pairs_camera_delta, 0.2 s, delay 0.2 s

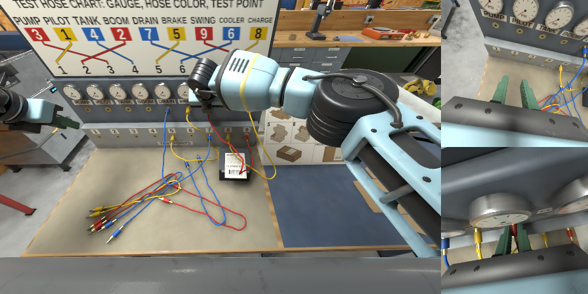R -47 -144 613, -3 16 99, 100 -1 3, 13. L -440 -64 454, -1 15 99, 100 1 1, 27. Base. Head 0 47. Camera 548, 0 -68 -73

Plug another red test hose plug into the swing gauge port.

R: position x=+0 y=+0 z=+0 rotation rx=-0.5 ry=+0.0 rz=+0.0 grip=+15 | L: position x=+0 y=+0 z=-1 | base forward=+0 left=+0 turn_left=+0.0 | head pan=+0.0 tilt=-0.1
